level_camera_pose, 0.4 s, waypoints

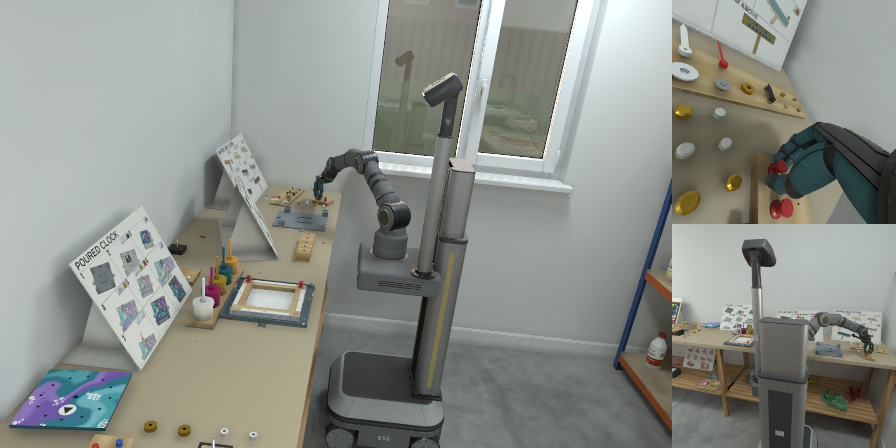R -15 773 2495, 0 100 0, -48 0 88, 15, tips 13 25 104, 18 53 105, 3 52 105. Base. Camera 1625, 3 34 94, 100 -9 0
R496693874500600500452500588015t500500500i500500500m500500500 B500500500

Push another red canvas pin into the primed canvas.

R496693874500600500452500588002t500506500i500492500m500492500 B500499500
